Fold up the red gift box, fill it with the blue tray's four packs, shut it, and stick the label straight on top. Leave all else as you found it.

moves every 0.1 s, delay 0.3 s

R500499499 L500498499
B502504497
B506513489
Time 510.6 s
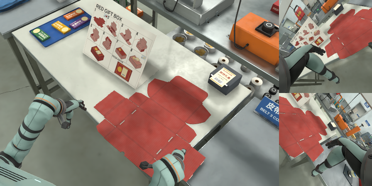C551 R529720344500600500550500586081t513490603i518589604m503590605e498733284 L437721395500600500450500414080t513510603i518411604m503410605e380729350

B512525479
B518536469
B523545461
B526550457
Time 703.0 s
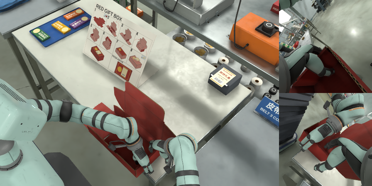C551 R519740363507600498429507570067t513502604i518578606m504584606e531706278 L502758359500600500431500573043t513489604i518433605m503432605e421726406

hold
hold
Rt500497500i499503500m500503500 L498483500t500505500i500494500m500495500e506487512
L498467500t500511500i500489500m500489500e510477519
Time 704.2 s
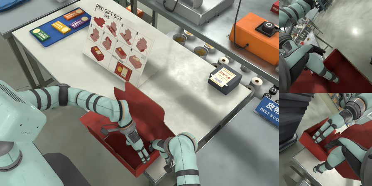C551 R519739363507600498429507570070t513498604i517581606m504580606e532704278 L496740366502600501430501571080t513510603i518412604m503411605e419716419

R492498503501501501500 L472500543502498499500e460497516
R486499507501502501500 L472500543502498499500
R483500510501502501500 L472501544502497498500
R482500510502502501500 L472501543502497498500
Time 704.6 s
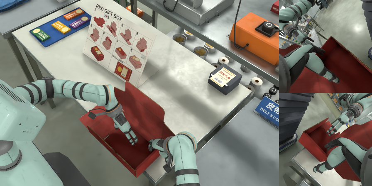C551 R518739364507600498429507570070t513498604i517581606m504580606e532704279 L483740388505600504427501568080t513511603i518411604m503411605e402716428

R482500510502502501500 L472501543502498499500
R482500509501502501500 L472501543502498499500e465494503
R483500509501502501500 L473501542502497499500e467495500
R483500509502502502500e494510510 L473501542502497499500e469493500
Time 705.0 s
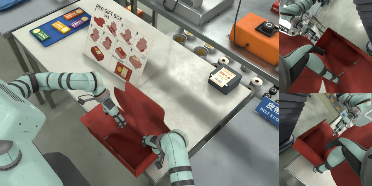C551 R511739368505600500431504572070t513498604i517581606m504580606e531706281 L471740407508599507424502566080t513511603i518411604m503411605e384713433

R483500509e494511510 L473501542502498498500e471492499
R483501509502501501500 L473501543502498498500e474493498
R483500509502502501500 L473500543502497498500e478493497
R485500508501502501500 L474500539502497499500e482494497
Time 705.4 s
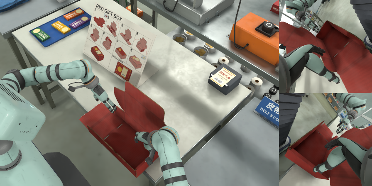C551 R503740372503600501433501574070t513498604i517581606m504580606e529709285 L459741427510599509422502563080t513511603i518411604m503411605e368710434

R490499505501501501500 L484500523502498500500
L495499507
hold
R501499498
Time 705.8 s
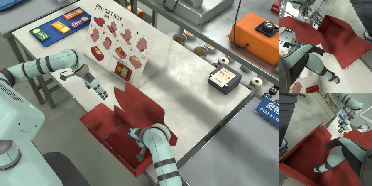C551 R496741377502600503435499576070t513498604i517581606m504580606e527713289 L448742445513598512420503560080t513511603i518411604m503411605e357707433

hold
hold
L500499498
R500499498
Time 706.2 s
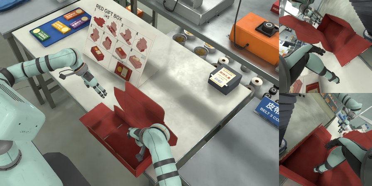C551 R496741377501600503435498576070t513498604i517581606m504580606e527713290 L448742445512598513420502560080t513511603i518411604m503411605e357707433

hold
L500499498
hold
hold
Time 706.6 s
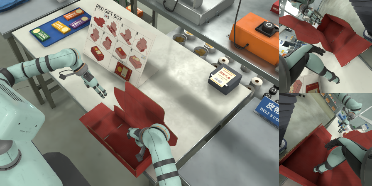C551 R496741377501600503435498576070t513498604i517581606m504580606e527713290 L448742445512598513420502560080t513511603i518411604m503411605e357707433

R493510506 L508501499
R486523512 L516505500
R489531509 L516509501
R496535503 L512512501
R498535500 L510513501
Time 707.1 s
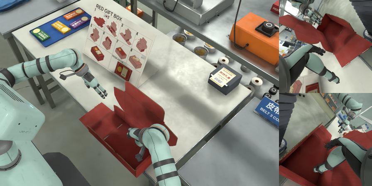C551 R495743378502600503435498576070t513498604i517581606m504580606e526714291 L449743445512598513420502560080t513511603i518411604m503411605e358707433

R498532499 L509514500
R499525499 L509514501
R499518499 L510513500
R500509499 L509510488
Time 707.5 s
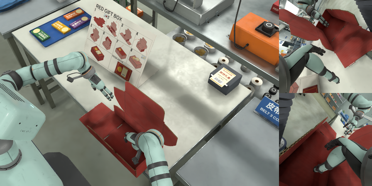C551 R492758381501600503435498576070t513498604i517581606m504580606e520722292 L455748446512598512420502560080t513511603i518411604m503411605e365711433

Rm500502500 L508507476
Rt500503501 L503503471501500499500
Rm500503501 L498501470502500498500
Ri501500500 L494500470502500498500
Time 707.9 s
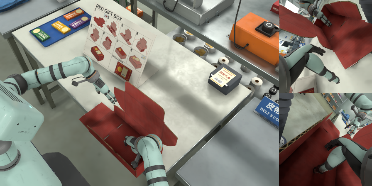C551 R492764381502600504435498576071t512496604i517581606m504579605e517725292 L459754446512598513420502560080t513511603i518411604m503411605e369715431

Rt500504501m500504501 L494499469502500497500
L499498469503501497500
L506498470503501497500e501512491
Rm499505501 L514498472502500497500e509514491
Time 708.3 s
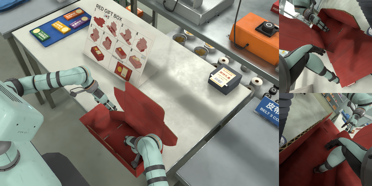C551 R492764381502600503435499576071t512496604i517581605m504579605e517725292 L459756432515598515420503559080t513511603i517411604m503411605e364718428

Rt501504501 L519499475502500497500m501499500e516514493
Rt501505501 L524499481503501498500e522512495
Ri500499500m499505501 L528499488503500498500
Rm499506501 L531500495503500497500
